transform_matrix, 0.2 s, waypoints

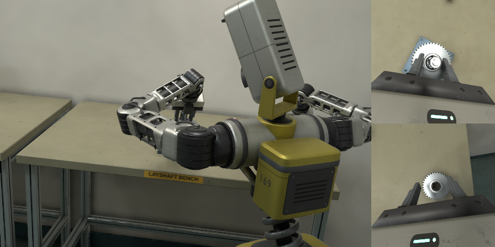R 510 -446 64, 45 -22 -87, -44 -90 0, 65. L 579 12 122, 53 -13 -84, -25 -97 0, 44. Base. Camera -840 680 635, 85 -41 -32, -41 -91 8
right matrix: 0.780 -0.437 0.448 0.510 -0.377 -0.899 -0.222 -0.446 0.500 0.004 -0.866 0.064; gripper: 0.065
left matrix: 0.811 -0.245 0.532 0.579 -0.205 -0.969 -0.135 0.012 0.549 0.000 -0.836 0.122; gripper: 0.044
base: 0.000 0.000 0.000

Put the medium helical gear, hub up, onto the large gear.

right matrix: 0.738 -0.522 0.427 0.507 -0.454 -0.853 -0.258 -0.448 0.499 -0.003 -0.866 0.043
left matrix: 0.811 -0.260 0.525 0.578 -0.215 -0.966 -0.147 0.012 0.545 0.006 -0.839 0.122; gripper: 0.034
